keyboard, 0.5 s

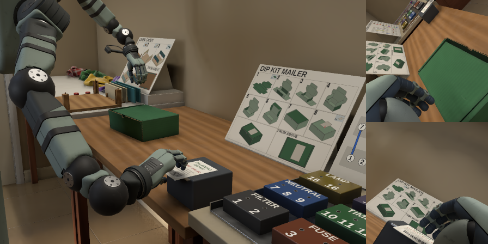R -30 316 791, 33 57 76, 55 -77 33, 32, tips 13 17 105, 17 62 105, 3 62 105, -11 63 103. L -195 220 1540, -1 100 0, -63 -1 78, 35, tips 13 -15 105, 18 -63 106, 4 -63 105, -10 -64 102. Base. Camera 1198, 0 25 97, 100 0 0

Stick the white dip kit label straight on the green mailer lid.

R> d1 w1 x11 thumb 0 7 -1 index 0 -4 0 middle 0 -5 0 ring 0 -6 0
